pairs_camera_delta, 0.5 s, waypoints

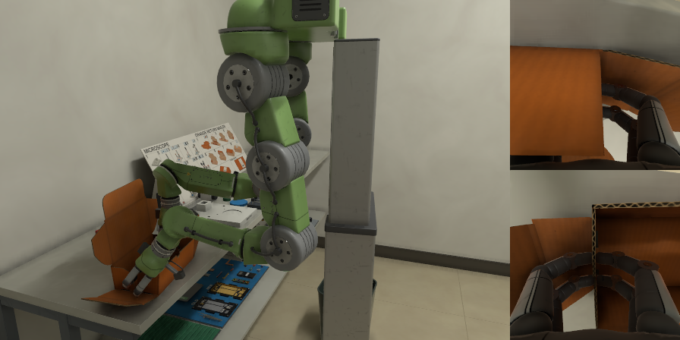R -263 257 1300, 2 97 25, -27 24 -93, 0, tips 19 -8 131, 18 7 131, -18 8 131, -18 -8 131. L -327 320 1094, -55 75 35, -25 25 -93, 0, tips 18 9 130, 18 -5 130, -18 -8 129, -18 7 129. Base. Camera 596, -2 -97 -25

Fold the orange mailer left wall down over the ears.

R: position x=+0 y=+13 z=+2 rotation rx=+0.1 ry=+0.0 rz=-0.1 grip=+1 thumb thumb_x=+0 thumb_y=+13 thumb_z=-10 index index_x=+0 index_y=-20 index_z=-15 middle middle_x=+0 middle_y=-21 middle_z=-15 ring ring_x=+0 ring_y=+21 ring_z=-15 | L: position x=+2 y=-35 z=-10 rotation rx=-1.6 ry=+2.5 rz=-5.6 grip=+11 thumb thumb_x=+0 thumb_y=+8 thumb_z=-1 index index_x=+0 index_y=-9 index_z=-1 middle middle_x=+0 middle_y=-7 middle_z=+0 ring ring_x=+0 ring_y=+7 ring_z=+0 | base forward=+0 left=+0 turn_left=+0.0
